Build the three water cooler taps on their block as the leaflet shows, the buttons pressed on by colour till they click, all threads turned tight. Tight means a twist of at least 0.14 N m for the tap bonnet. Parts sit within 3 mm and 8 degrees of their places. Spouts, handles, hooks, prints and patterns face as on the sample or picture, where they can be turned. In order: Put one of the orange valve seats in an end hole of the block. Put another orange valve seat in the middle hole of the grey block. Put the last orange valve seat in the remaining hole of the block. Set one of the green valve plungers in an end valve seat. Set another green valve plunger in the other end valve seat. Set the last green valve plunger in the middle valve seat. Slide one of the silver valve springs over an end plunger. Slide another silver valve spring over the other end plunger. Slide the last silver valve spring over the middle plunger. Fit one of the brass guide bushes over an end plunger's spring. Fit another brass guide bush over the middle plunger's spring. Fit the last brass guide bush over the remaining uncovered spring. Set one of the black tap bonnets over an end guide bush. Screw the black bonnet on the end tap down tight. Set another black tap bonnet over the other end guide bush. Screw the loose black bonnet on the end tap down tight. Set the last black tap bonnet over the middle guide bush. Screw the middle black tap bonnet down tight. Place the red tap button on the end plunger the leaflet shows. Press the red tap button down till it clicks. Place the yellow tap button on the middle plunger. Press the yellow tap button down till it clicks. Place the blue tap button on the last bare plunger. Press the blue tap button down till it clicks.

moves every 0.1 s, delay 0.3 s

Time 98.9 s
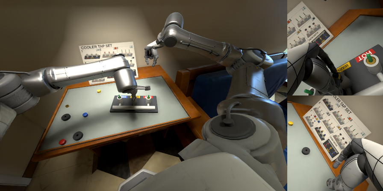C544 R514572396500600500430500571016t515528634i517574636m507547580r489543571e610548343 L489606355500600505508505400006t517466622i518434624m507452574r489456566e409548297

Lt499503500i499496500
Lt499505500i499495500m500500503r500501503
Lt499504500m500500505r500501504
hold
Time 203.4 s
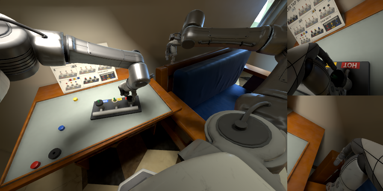C544 R545570402500600500475500597029t514520634i517582635m507547580r489543571e624524323 L482606353501600500581499442029t513481634i517418636m507453576r489457567e434519300

L500500498500455500500i500505500
L500500498500472500500t500499500i500506500
L499499498500494500500t500501500i500505500
L499499499500520500500t500496499i500504499
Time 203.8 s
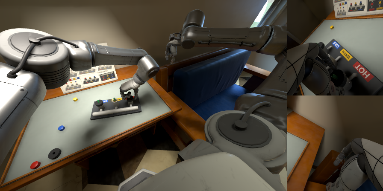C544 R545570402500600500475500597029t514520634i517582635m507547580r489543571e624524323 L482606352500600500599500513027t514479634i516420636m507453580r489457571e446528303

L500499499500539500500t501488498i501509498m500500498r500499497
L500499499500547500500t501482496i502515496m500500496r500500497
L499499499500549500500t501482496i502516496r500500497
L499499499500549500500t501482496i502517496m500500497r500500497
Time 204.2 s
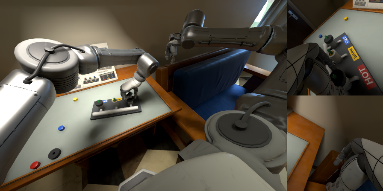C544 R545570402500600500475500597029t514520634i517582635m507547580r489543571e624524323 L482606352500600500597500524024t514479634i516424636m507453580r489457572e447530304

L499499499500548500500t501482496m500500497r500500497
L499499499500548499500t501482496m500500497r500500497
L500499499500548499500t501482496m500500497r500500497
L499499499500548499500t501482496m500500497r500499497
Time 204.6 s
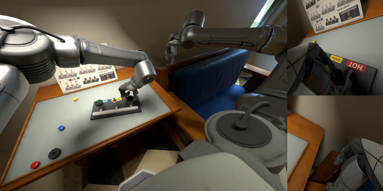C544 R545570402500600500475500597029t514520634i517582635m507547580r489543571e623524323 L482606352499600500588500453022t514477634i516425635m507453576r489456568e437520301

L499499499500549499500t501486497i502512497r500500498
L499499499500549499500t500495499i500504499m500500501r500500501e457508486
L499499499501545499500t500501500i500499500
L499499499501527498500r500500502
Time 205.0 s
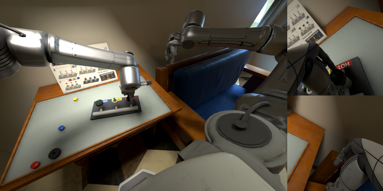C544 R545570402500600500475500597029t514520634i517582635m507547580r489543571e624524323 L483606353499600499534500406022t514477634i516425635m507453572r489456564e421516296

L499499500500506498500t500501500
L500499499499481499500t500501500i501500500
L500499499500461500500t499503500i500498500
L500499499500452500500i500497500
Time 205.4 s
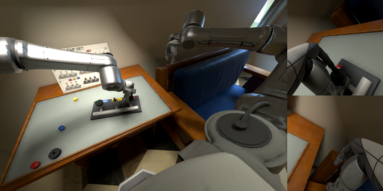C544 R545570402500600500475500597029t514520634i517582635m507547580r489543571e624524323 L483606352499600501474500403024t514478634i516422635m507453573r489456565e406519290

L499499499500450500500
L498499499500450501500t500499500i500497500m500500503r500500502
L498499499500450501500t500499500m500500505r500500504
L499500498500450501500m500500506r500500505
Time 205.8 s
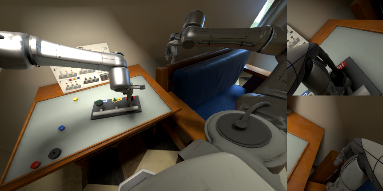C544 R545570402500600500475500597029t514520634i517582635m507547580r489543571e624524323 L483606353501600500520500402028t513481634i516421635m507453573r489456565e416517294

L500500498500450502500
L500499498500450502500
L500499498500451501500t500499500i500502500m500500501r500500501
L499499498500451500500t501496500i500505500
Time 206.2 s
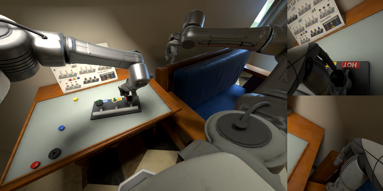C544 R545570402500600500475500597029t514520634i517582635m507547580r489543571e624524323 L482606352501600500581499442029t513480634i516418635m507453577r489456569e433519300

L499500498500455500500i500505500
L500500498500472500500t500500501i500505500
L500500498500494500500t500501500i500505500
L499499498500520500500t500499500i500501500
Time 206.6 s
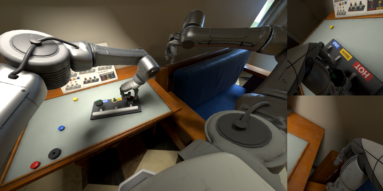C544 R545570402500600500475500597029t514520634i517582635m507547580r489543571e623524323 L482606352500600500599500513027t514479634i516420635m507453580r489456571e446529304

L499498499500539500500t501492499i501507499m500500499r500500499
L500498499500547500500t501486498i502513497m500500497r500500497
L500499499501549500500t501482496i502517495m500500496
L499499499501549500500t501483496r500500497
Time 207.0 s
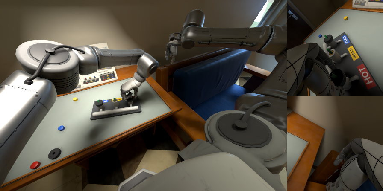C544 R545570402500600500475500597029t514520634i517582635m507547580r489543571e624524323 L482606352500600500597500524025t514479634i516423636m507453580r489456571e447531304

L499498499500549500500t501482496i502518495m500500497r500500497
L499498499500549500500t501482496i503518496m500500497r500500497
L499499499500549499500t501482496m500500497r500500497
L500498499500549499500t501482496m500500497r500499497
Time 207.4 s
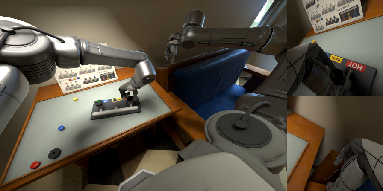C544 R545570402500600500475500597029t514520634i517582635m507547580r489543571e624524323 L482606352500600500589500454021t514477634i516425635m507453576r489456568e437521301

L499499499500548499500t501482496m500500497r500499497e459501487
L500499499501541499500t501483496m500500497r500499497
L500498499501533499500t500483496m500499497r500499498
L502499499500524499500t500483496r500499498
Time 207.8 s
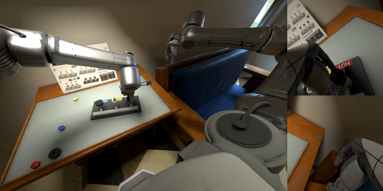C544 R545570402500600500475500597029t514520634i517582635m507547580r489543571e624524323 L483606353499600500535500406021t514476634i516424635m507453572r489456564e421516296

L502499499500517499500t500483497r500499499
L500499500500511499500t500483496m500499499
L499499500500507499500t500483496
L499499499500504499500t500482496
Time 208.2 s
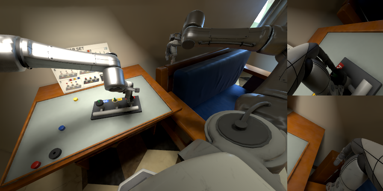C544 R545571402500600500475500597029t514520634i517582635m507547580r489543571e624524323 L483606352499600500485500401022t514476634i515424636m507452569r489454561e409518291

Lt500482496
Lt500482496
Lt500482496
Lt500487498i503514497
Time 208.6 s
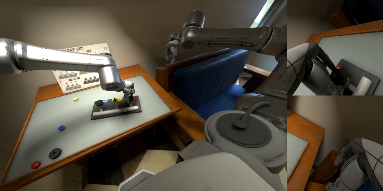C544 R545571402500600500475500597029t514520634i517582635m507547580r489543571e624524323 L483606353500600501474501403022t514477634i516425636m507452568r489454560e406520290

Lt500496499i501505499
Lt500501500i500499500
hold
Li500499500
Lt500501500i500499500
Lt499502500i500497500
Lt499505500i500494500m500501504r500501503
Lt500503500i501495500m500501506r500501506
Lt500501500i501498500m500500506r500501506
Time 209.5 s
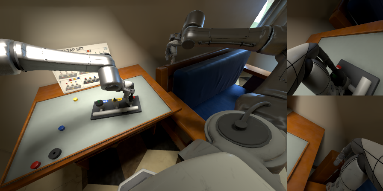C544 R545571402500600500475500597029t514520634i517582635m507547580r489543571e624524323 L483606353500600501473501404026t514479634i515422636m507452568r489454560e406520290

Lt500498500m500500507r500501506
L500498499t500499500i500499500m499500506r500501505
L500493499500496500500t500502500i500497500m499501505r500501504
L499487498500490500500
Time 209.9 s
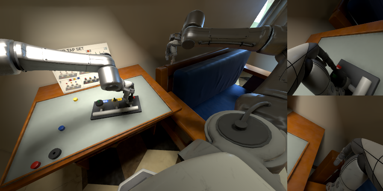C544 R545571402500600500475500597029t514520634i517582635m507547580r489543571e624524323 L483606353500600500473500404031t513482634i516417636m507452574r489455566e406520290

L497479497500486500500
L495474494500483500500
L486477486500482500500
L477485478500482500500
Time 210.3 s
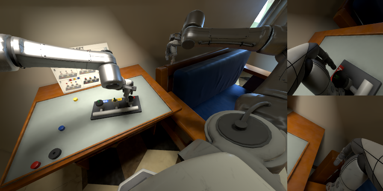C544 R545571402500600500475500597029t514520634i517582635m507547580r489543571e624524323 L483603353500600500483500401033t513483634i516415636m506453580r489456571e407518290

L472492474500482501500
L471496473500482501500
L472500473499482501500
L472502472499481501500
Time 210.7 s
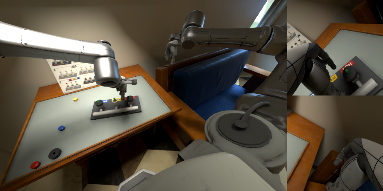C544 R545571402500600500475500597029t514520634i517582635m507547580r489543571e624524323 L475595346501600501510501401033t513484634i516415636m506453580r489456571e406509286

L471503473499481500500
L471504473499482500500e493494491
L471505472499482501500
L472506472499482501500
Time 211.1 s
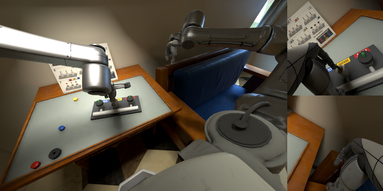C544 R545571402500600500475500597029t514520634i517582635m507547580r489543571e624524323 L463595335500600501537501407033t513484634i516415636m506453580r489456571e402504281

L472507473499482501500
L471507474499481501500
L471507473499481501500
L472508472499482500500
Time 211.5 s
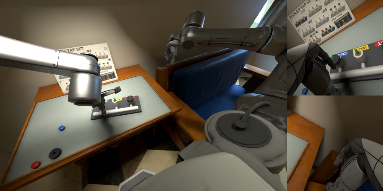C544 R545571402500600500475500597029t514520634i517582635m507547580r489543571e624524323 L451597324500600501561501421033t513484634i516415636m506453580r489456571e398502276

L472509473499482500500
L471509473499481501500
L472509474499481501500e490505493
L472510473499482500500
